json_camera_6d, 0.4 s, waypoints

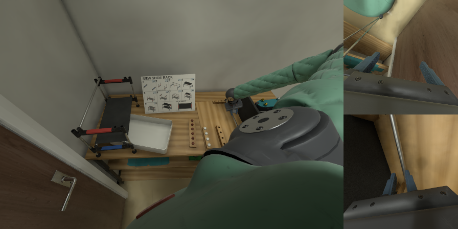R 484 -11 1038, 38 59 72, -93 27 26, 24. L -300 755 614, -25 24 94, -90 31 -32, 110. Base. Head -38 50. Camera 1653, 0 -64 -77
{"right": {"position": [0.484, -0.011, 1.038], "rotation": [0.042, 0.764, -0.644, -0.926, 0.272, 0.262], "gripper": 0.024}, "left": {"position": [-0.300, 0.755, 0.614], "rotation": [0.363, 0.922, -0.136, -0.897, 0.306, -0.320], "gripper": 0.110}, "base": [0.000, 0.000, 0.000], "head": [-0.667, 0.870]}

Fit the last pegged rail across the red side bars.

{"right": {"position": [0.484, 0.006, 1.060], "rotation": [0.048, 0.766, -0.641, -0.930, 0.269, 0.251], "gripper": 0.024}, "left": {"position": [-0.301, 0.755, 0.614], "rotation": [0.363, 0.922, -0.136, -0.897, 0.307, -0.319], "gripper": 0.110}, "base": [0.000, 0.000, -0.001], "head": [-0.664, 0.869]}
